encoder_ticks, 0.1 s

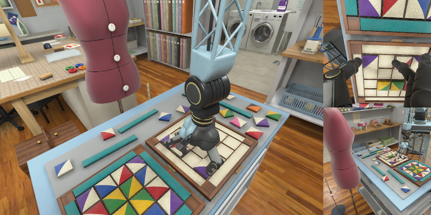R joints 15 43 -2 133 31 3 -12, 490 -128 83, 2 0 -100, 82 -58 2, 84, tips 0 -55 176, 30 120 161, 0 53 178, -30 121 160. Torso joints 664. Base. Camera 499 240 563, 22 -78 -58, -97 -24 -5
2215,2541,2025,3565,2406,2079,1908,84,0,-55,176,30,120,161,0,53,178,-30,121,160,664,0,0,2048

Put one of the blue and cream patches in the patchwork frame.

2124,2557,1959,3494,2444,2154,1924,86,0,-56,176,30,124,158,0,54,178,-30,125,156,664,0,0,2048
